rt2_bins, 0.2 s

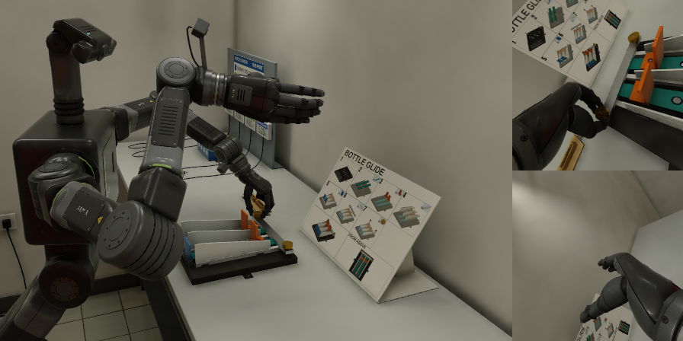R 470 -244 547, 83 54 -11, 54 -84 -8, 96, tips 15 -12 123, 21 106 124, 4 106 125, -13 107 122, -28 104 102. L 477 255 56, 1 -1 -100, -91 41 -1, 20, tips 18 -29 124, 23 -66 126, 6 -60 124, -10 -42 56, -22 -41 51. Base. Camera 275 -1138 721, 13 93 -35, 99 -13 2

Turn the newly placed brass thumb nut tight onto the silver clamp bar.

0 128 128 128 128 128 128 0 128 128 128 128 128 128 128 128 128 128 128 128 128 128 128 128 129 128 128 128 129 242 128 128 128 128 128 128 128 128 128 128 128 128 128 128 128 128 128 128
